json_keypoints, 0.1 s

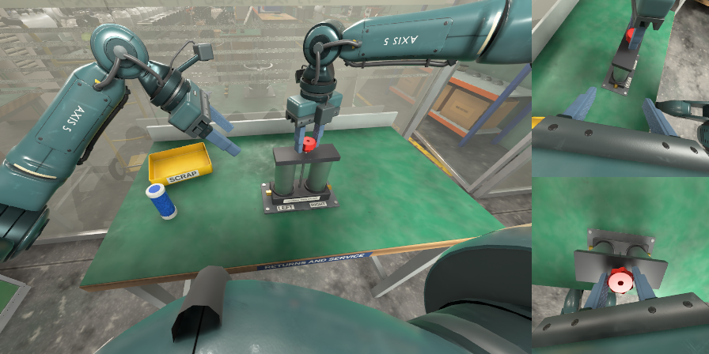R 464 -214 197, 0 -1 -100, 23 -97 1, 41. L 467 -30 245, 2 -63 -78, -100 -3 -1, 82. Base. Head -14 45. Camera 108 -20 472, 69 -17 -70, -24 -97 0
{"right": {"points": [464.3, -213.5, 317.0, 457.3, -184.9, 196.8, 471.4, -243.8, 197.2]}, "left": {"points": [464.4, 45.2, 338.4, 416.1, -31.8, 244.9, 518.1, -29.1, 245.6]}, "base": [0.0, 0.0, 0.000], "head": [-0.245, 0.782]}

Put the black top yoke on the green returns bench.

{"right": {"points": [463.7, -215.9, 332.0, 458.2, -192.7, 211.9, 469.5, -240.0, 212.1]}, "left": {"points": [465.6, 27.7, 334.6, 415.7, -49.3, 242.0, 517.7, -48.3, 242.4]}}
